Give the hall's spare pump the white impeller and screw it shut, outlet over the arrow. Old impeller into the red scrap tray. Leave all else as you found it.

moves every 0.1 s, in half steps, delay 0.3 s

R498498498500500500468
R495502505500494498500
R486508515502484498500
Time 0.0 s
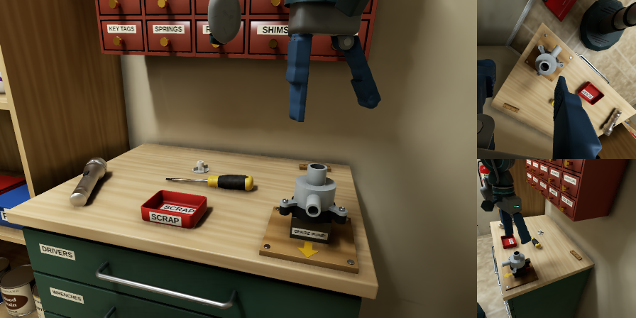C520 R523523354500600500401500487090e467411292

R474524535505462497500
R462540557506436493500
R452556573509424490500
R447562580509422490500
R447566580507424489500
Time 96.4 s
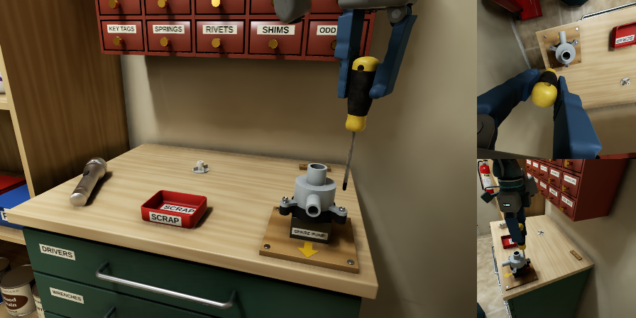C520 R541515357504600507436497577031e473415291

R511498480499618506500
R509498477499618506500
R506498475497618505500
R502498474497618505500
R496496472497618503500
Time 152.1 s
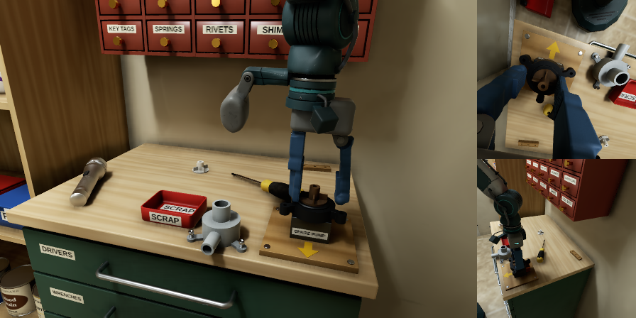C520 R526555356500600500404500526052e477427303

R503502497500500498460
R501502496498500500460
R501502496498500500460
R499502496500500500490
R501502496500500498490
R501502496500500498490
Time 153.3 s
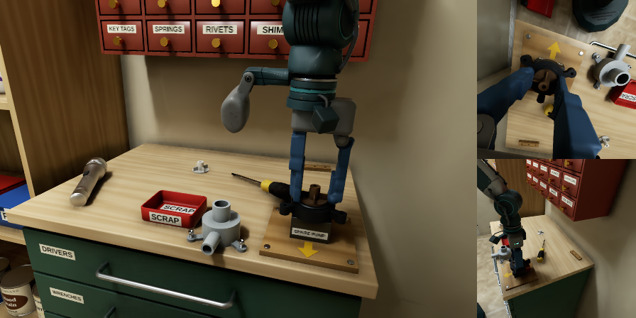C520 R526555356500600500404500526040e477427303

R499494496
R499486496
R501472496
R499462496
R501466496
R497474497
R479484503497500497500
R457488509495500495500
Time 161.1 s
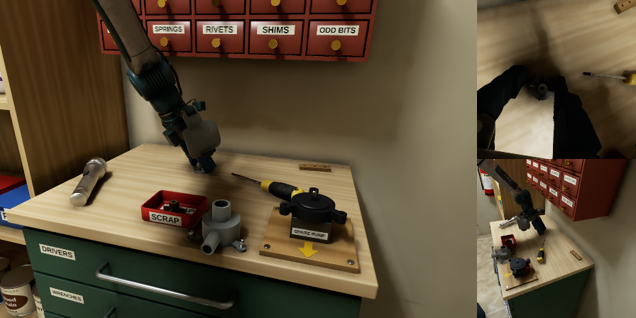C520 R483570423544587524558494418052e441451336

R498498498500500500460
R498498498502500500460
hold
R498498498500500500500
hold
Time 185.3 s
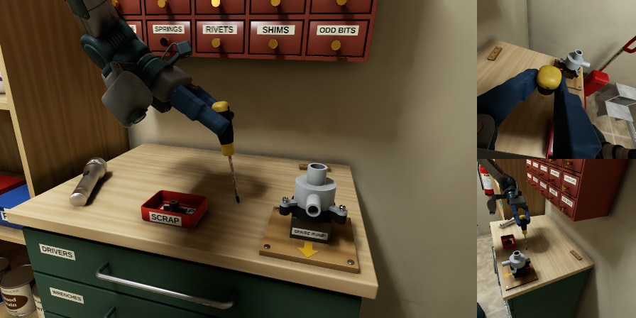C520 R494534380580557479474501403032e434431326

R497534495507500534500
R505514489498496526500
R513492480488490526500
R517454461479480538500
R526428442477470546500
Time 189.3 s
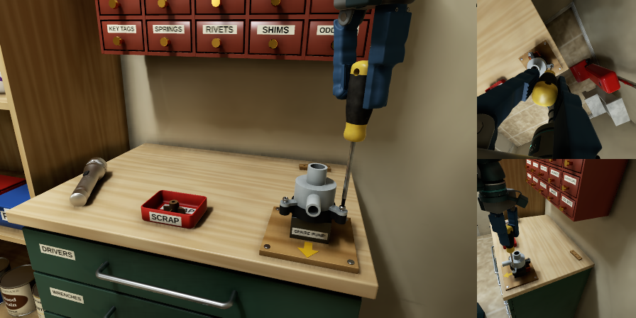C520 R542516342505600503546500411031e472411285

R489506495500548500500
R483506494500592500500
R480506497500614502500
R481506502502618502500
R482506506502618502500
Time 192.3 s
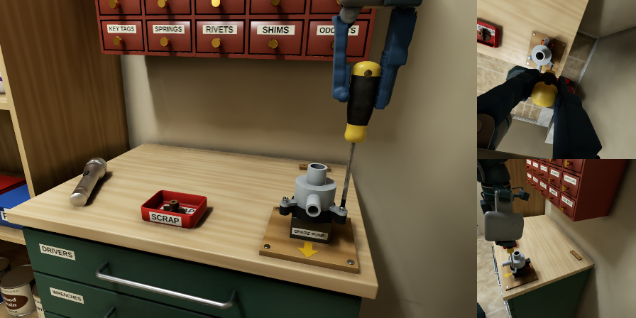C520 R543516344501600506595501468031e475413286

R498506498501504496500
hold
hold
hold
R500494498500500498500
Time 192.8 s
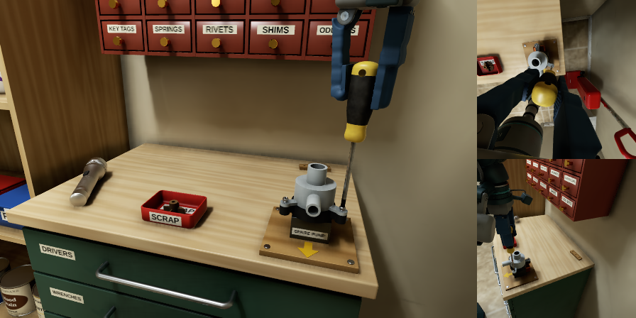C520 R543516344502600504578501437031e474412286

R498486498500492500500
R500484502500454498500
R501488506502414498500
R500494510502394500500
R499498512502390500500
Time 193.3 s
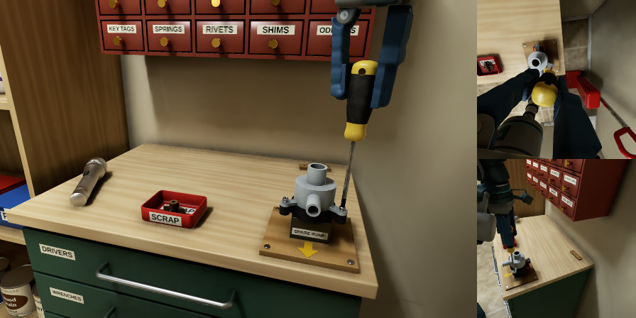C520 R543515344502600504581501442031e474412285

R495498513500388498500
R491494510500388498500
R488496509502388500500
R488496508502390500500
R487498505502390500500
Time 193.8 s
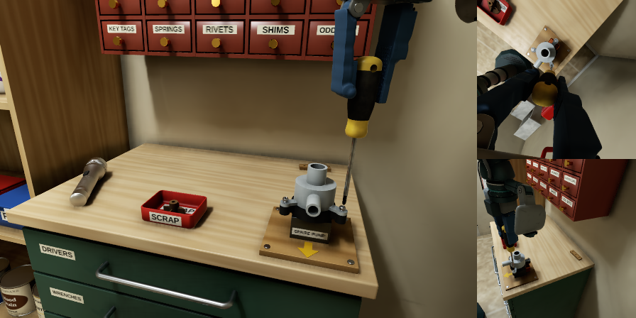C520 R543515347498600504597501525031e476414287

R484496500500388500500
R482496498500388500500
R484496496500388500500
R485496493500388500500
R486496491500388502500
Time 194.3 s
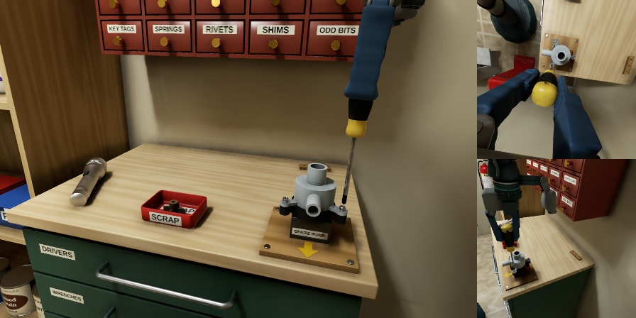C520 R540515349495600501529500596031e476416290

R487496487500388502500
R489498485500390500500
R491498484500390500500
R493496484500388500500
R498496483500388500500
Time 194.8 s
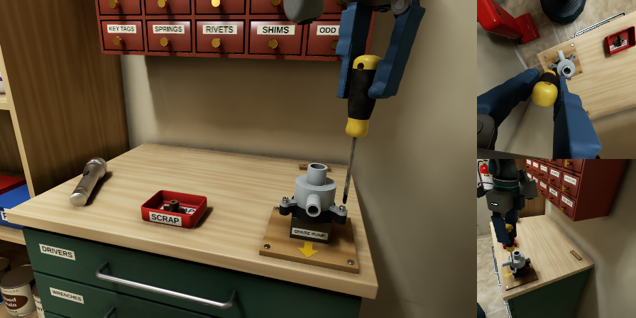C520 R537514348497600496433501574031e474415290

R500496484500388500500
R504496482500388500500
R506496485500388500500
R507498487500388500500
R509498490500392500500
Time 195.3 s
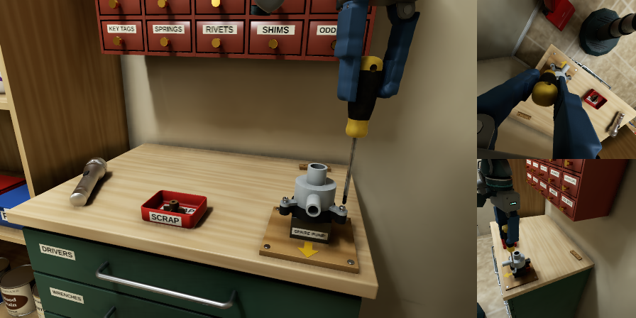C520 R536515345501600495402500482031e471412288

R508496492500410498500
R508496494500432498500
R503496497500462498500
R500496498500486498500
hold
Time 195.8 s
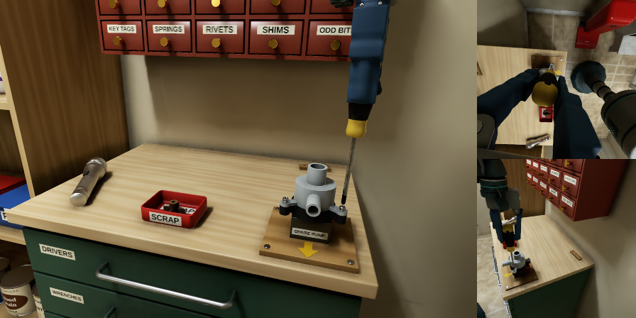C520 R539515342504600499464500407031e470410285

R497496497500500500500
hold
hold
R497500497
R495504495502498500500
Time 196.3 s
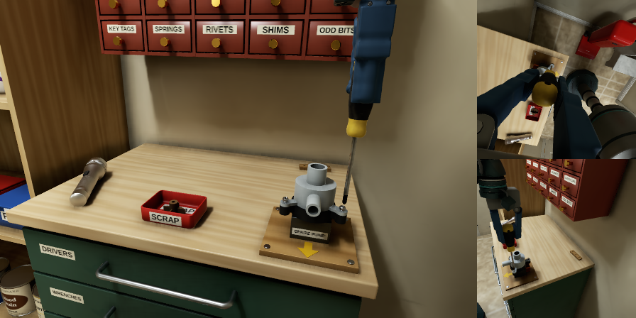C520 R539515342505600499475501403031e470410285

R495506495
R495506497500508500500
R487504501500546500500
R481504504500586502500
R482504508500608502500
R485502511502612502500
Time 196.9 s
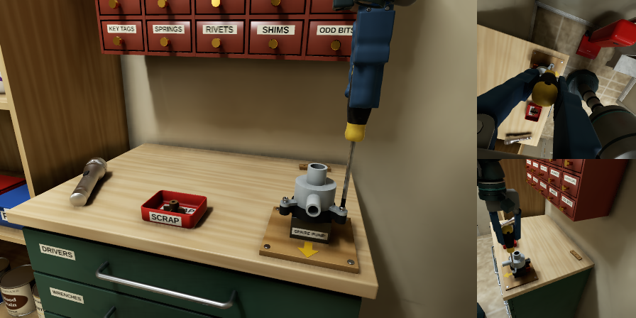C520 R539516342505600500474501403031e470410285

R489502512502612502500
R491500512503612503500
R494500515504612501500
R496500516504614501500
R501500515502614500500
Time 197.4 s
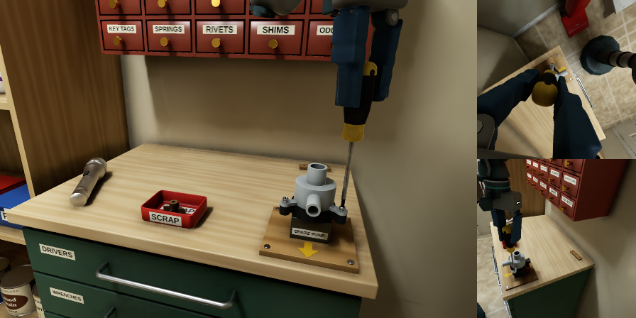C520 R535516345503600494404501471031e471412289

R505500513504612501500
R508500512504612499500
R510500510502612498500
R513500507502612498500
R514500503502612498500
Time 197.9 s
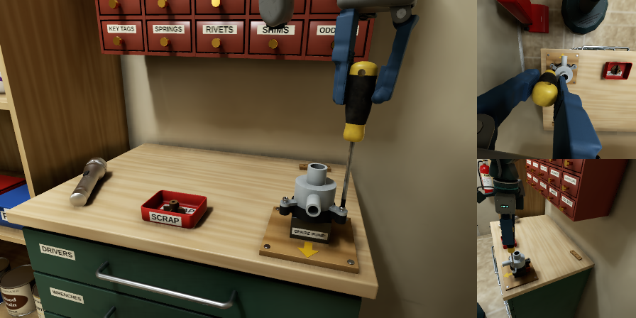C520 R536516348498600494419502559031e473415291

R515500499503614497500
R515500495503614497500
R514500493502612498500
R512500491500612498500
R511500488500612498500
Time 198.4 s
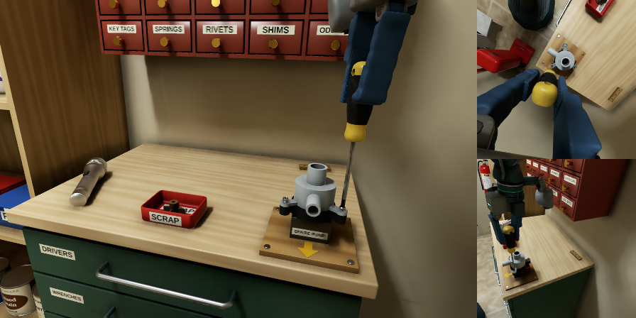C520 R540516350494600498508502600031e477418292

R508500483500614498500
R506500483498614498500
R502500482498612500500
R498500481498612500500
R494500480498608500500
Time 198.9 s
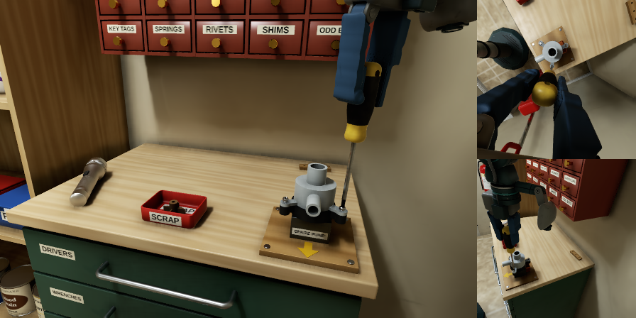C520 R543516347497600505594502535031e477415288

R495500487498592500500
R496500491498568502500
R497500495498538502500
R497500497500514500500
hold
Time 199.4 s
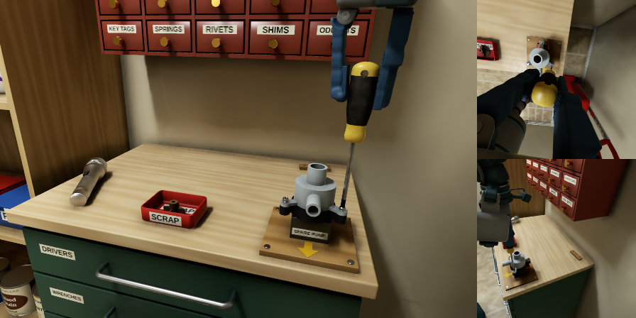C520 R543516344502600505587501451031e474413286

hold
hold
R498490498
R498484500500492500500
R499484504502454498500
R500490508502412498500
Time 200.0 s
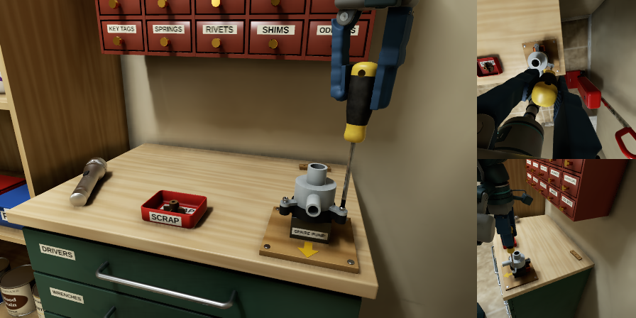C520 R543516344502600504577501437031e474412286

R501496513502392500500
R499498514500388500500
R495498513500388500500
R491494510502388498500
R488494509502390500500
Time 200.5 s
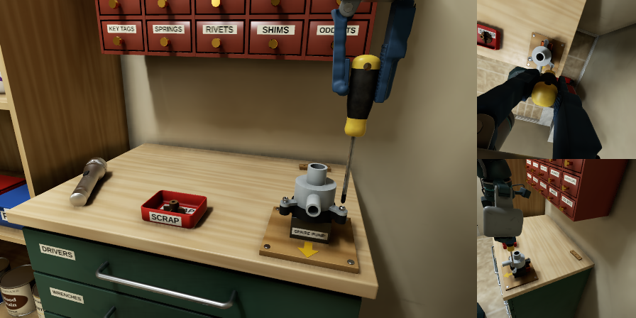C520 R543514346499600505599501484031e475413286

R486496507502390500500
R484498507502388500500
R483496502502388500500
R482496498500388500500
R482496496500388500500
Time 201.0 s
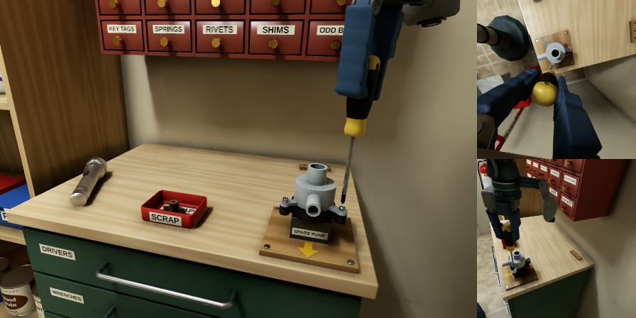C520 R541514349495600502565501576031e476416289

R483498494500388500500
R484496490500390500500
R487496485500390500500
R488496483500388502500
R491496484500388502500
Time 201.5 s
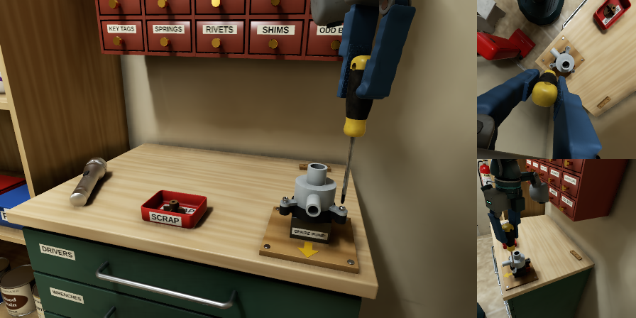C520 R537515350496600497459501591031e474415291

R494496482500388500500
R496496481500388500500
R498498481500388500500
R504496482500388500500
R507496485500388500500
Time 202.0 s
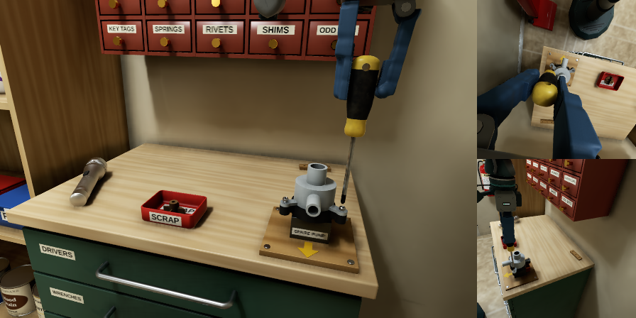C520 R535514346500600495401501512031e471412288

R509496486500390500500
R511498488500392498500
R510496492500408498500
R508496494500432498500
R503496497500462500500
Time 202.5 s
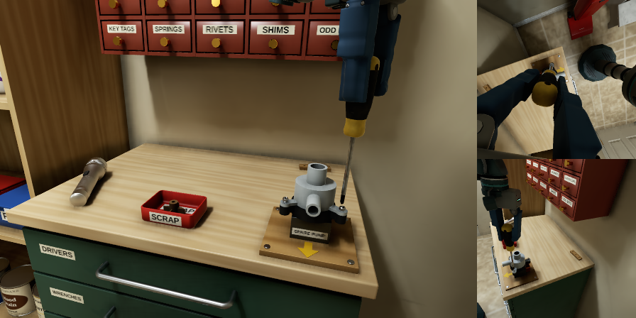C520 R537515342504600498438501422031e470410286

R498496498500486500500
hold
hold
hold
R499500496
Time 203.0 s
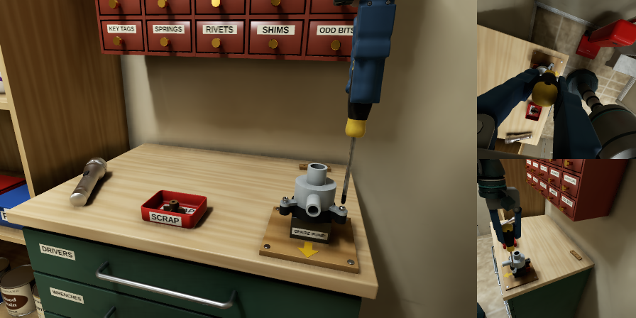C520 R539514342505600500476501403031e470410285

R499504496
R497508497500498500500
R496508499500506500500
R489504502500544500500
R481502502500586500500
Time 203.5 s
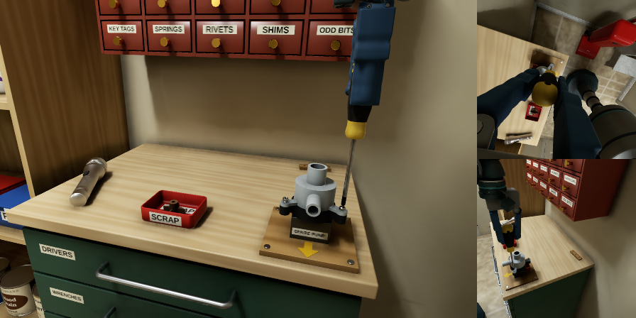C520 R539516342505600499476501403031e470410285

R480502506502608500500
R484502509502614502500
R489500512502614502500
R491500514502612502500
R494500515504612501500
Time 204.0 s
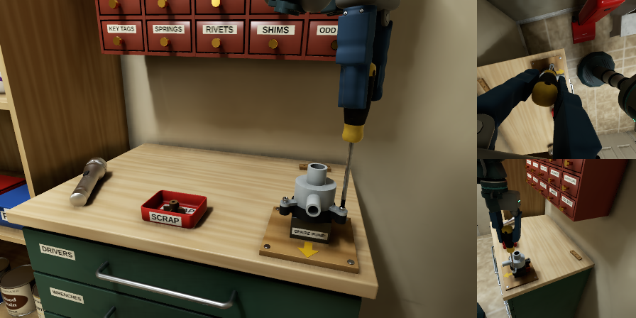C520 R536516343505600496418502443031e470410287

R499500514504612501500
R503500515504612501500
R505500513504612501500
R508500512504612499500
R510500509502612498500
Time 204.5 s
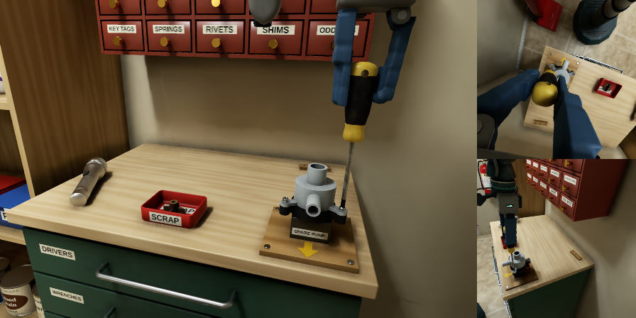C520 R536516347499600493409502541031e473414291

R513500507502612498500
R514500503502614498500
R515500499503614497500
R515500495503612497500
R514500493500612498500
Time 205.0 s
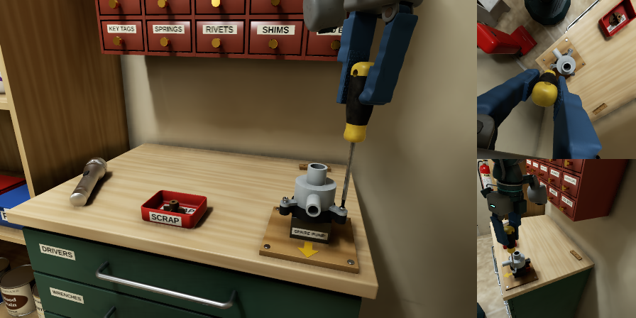C520 R538516350494600496477502597031e476417292

R514500491500612498500
R511500486500614498500
R508500483500614498500
R504500482498612498500
R502500482498612500500
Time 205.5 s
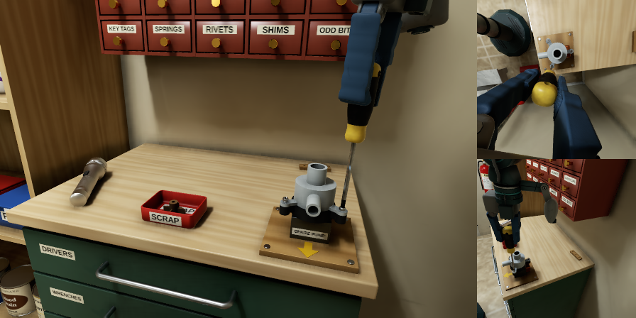C520 R543516348495600503579502562031e478417289

R498500481498612500500
R496500481498608500500
R495500487498592500500
R496500491498570502500
R497500495498538502500
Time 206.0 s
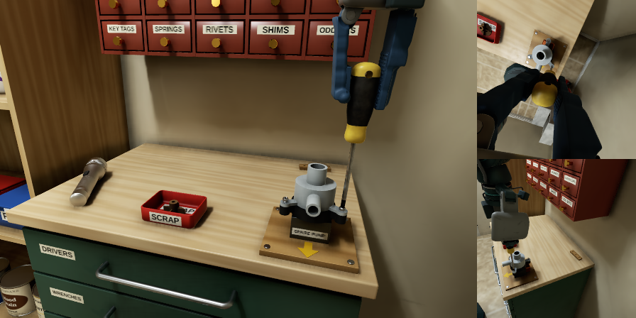C520 R543516345500600506597501475031e476414286

hold
hold
R497500497500500498500
hold
hold
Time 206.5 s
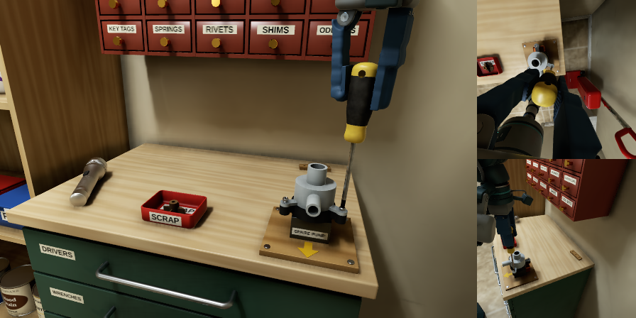C520 R543517344502600504578501437031e474413286

hold
R498490498
R498484498502490500500
R500484502502452500500
R502490509500414500500
R501496513500392498500
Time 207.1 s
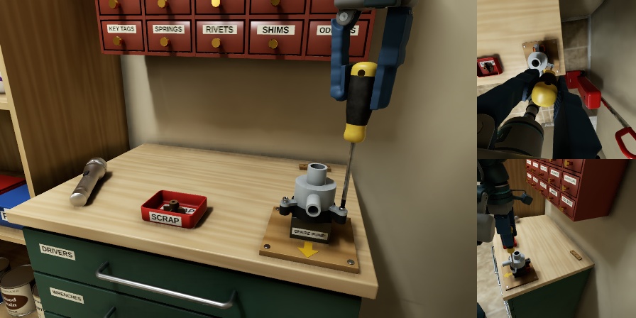C520 R543516344502600504578501437031e474412285

R499498514502388500500
R495496513502388500500
R491494512502390500500
R487496511502390498500
R486498509502390498500
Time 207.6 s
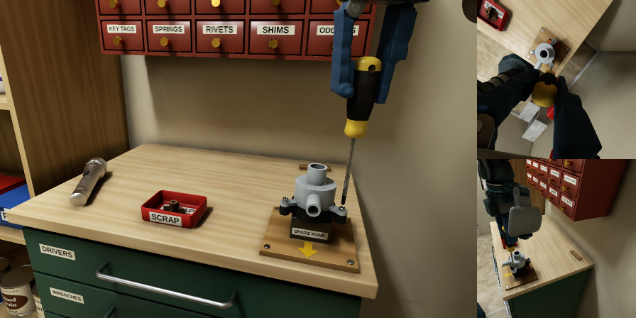C520 R543515347498600505599502515031e476414287

R485496505502388500500
R483496502500388500500
R482496498500388500500
R481496496500388500500
R483496492500388502500
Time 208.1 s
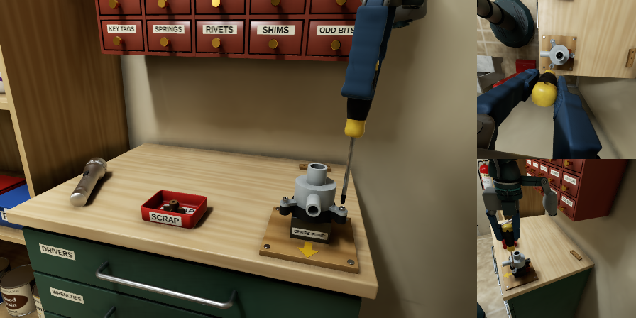C520 R540515350495600501539501592031e476416290

R484496490500390502500
R487498487500390500500
R487496485500388500500
R490496481500388500500
R494496482500388500500
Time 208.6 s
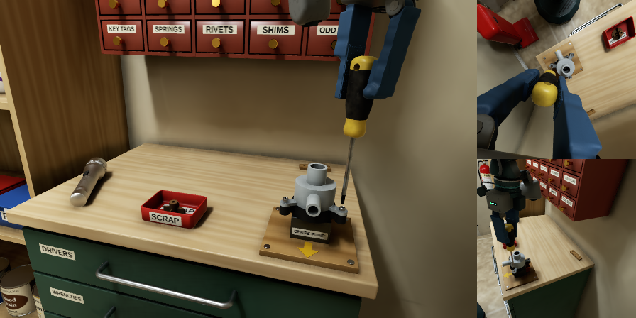C520 R537515349496600496442501581031e474415291

R498496481500388500500
R500498482500388500500
R504496482500388500500
R508496483500388500500
R509496486500388500500
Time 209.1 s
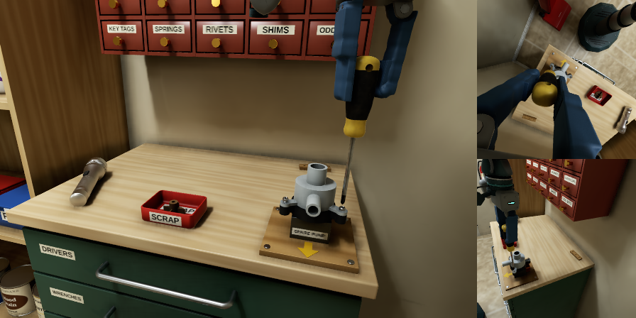C520 R535515344502600495402501482031e470411288

R511498488500392500500
R508496492500410498500
R507496495500432498500
R503496497500462498500
hold
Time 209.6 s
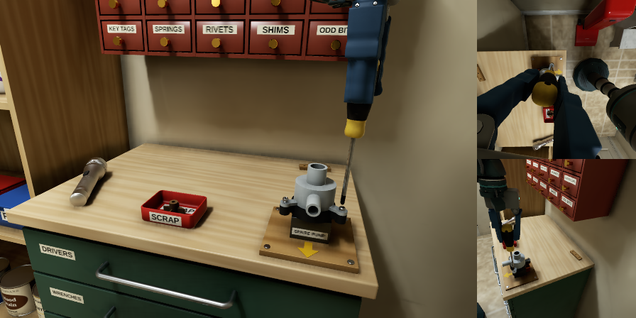C520 R538515342505600499459501409031e470410285

R497496495500498500500
hold
R498496498
hold
hold
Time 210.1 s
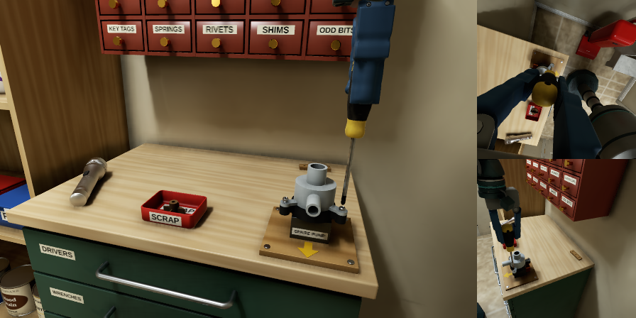C520 R539515342505600500476501403031e470409285

hold
R497500497500498500500
R497504497
R497508497
R496508499500508500500
R490504500500546500500
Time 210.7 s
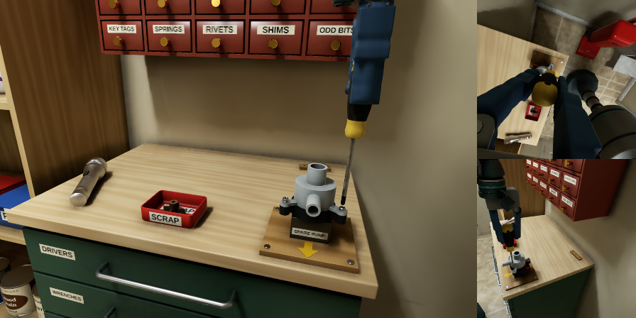C520 R539515342505600500476501403031e470409285

R483502502500586500500
R482502506500608502500
R485500511502612502500
R489500512502612502500
R491500512502612500500
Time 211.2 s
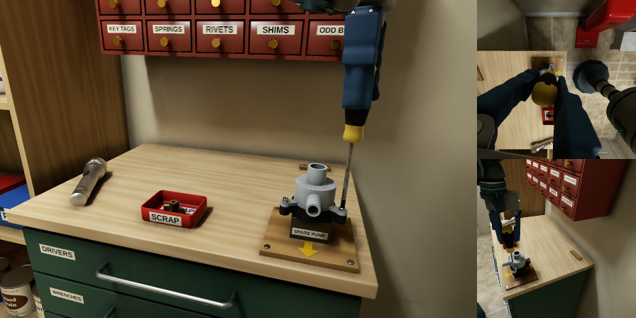C520 R537516342506600497439502421031e470410286

R495500513502612500500
R499500514504612501500
R503500513504612501500
R506500512502614500500
R508500510502614498500
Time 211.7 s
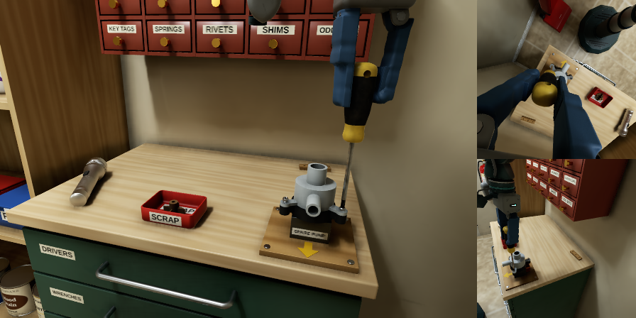C520 R535517346501600493401502511031e471413290

R510500509502612498500
R513500505502612498500
R514500503502612498500
R515500499500612498500
R515500495501612496500
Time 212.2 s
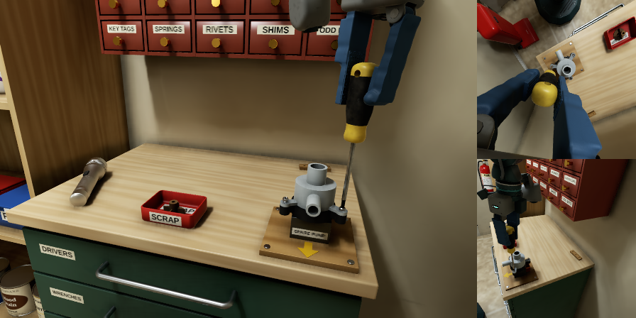C520 R538517349495600496458502591031e475417292

R514500491500612498500
R513500489500612498500
R511500486498614498500
R507500485498614498500
R504500482498612498500
